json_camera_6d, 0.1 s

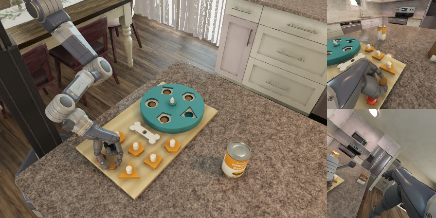R -432 59 622, 54 81 24, 59 -16 -79, 96, tips 15 -12 123, 21 106 124, 4 106 125, -13 107 122, -28 104 102. L -166 176 798, 17 97 19, -96 21 -20, 11, tips 15 -29 124, 16 -65 125, 7 -44 70, -10 -40 62, -21 -40 56. Base. Camera 720, 0 -70 -71
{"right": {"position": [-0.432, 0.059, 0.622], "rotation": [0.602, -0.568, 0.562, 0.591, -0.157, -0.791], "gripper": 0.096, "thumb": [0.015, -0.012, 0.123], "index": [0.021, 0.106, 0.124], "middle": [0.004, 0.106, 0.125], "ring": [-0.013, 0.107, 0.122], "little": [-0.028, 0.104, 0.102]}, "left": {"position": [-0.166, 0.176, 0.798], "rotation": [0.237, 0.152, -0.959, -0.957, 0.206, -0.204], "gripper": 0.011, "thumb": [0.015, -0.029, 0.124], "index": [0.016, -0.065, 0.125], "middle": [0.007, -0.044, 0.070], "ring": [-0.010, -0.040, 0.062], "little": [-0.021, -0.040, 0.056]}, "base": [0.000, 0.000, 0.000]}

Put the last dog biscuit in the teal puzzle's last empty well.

{"right": {"position": [-0.432, 0.059, 0.622], "rotation": [0.602, -0.567, 0.562, 0.591, -0.157, -0.791], "gripper": 0.096, "thumb": [0.015, -0.012, 0.123], "index": [0.021, 0.106, 0.124], "middle": [0.004, 0.106, 0.125], "ring": [-0.013, 0.107, 0.122], "little": [-0.028, 0.104, 0.102]}, "left": {"position": [-0.162, 0.163, 0.788], "rotation": [0.237, 0.152, -0.960, -0.957, 0.207, -0.203], "gripper": 0.000, "thumb": [0.015, -0.035, 0.123], "index": [0.016, -0.060, 0.124], "middle": [0.007, -0.044, 0.067], "ring": [-0.010, -0.040, 0.059], "little": [-0.021, -0.039, 0.055]}, "base": [0.000, 0.000, 0.000]}
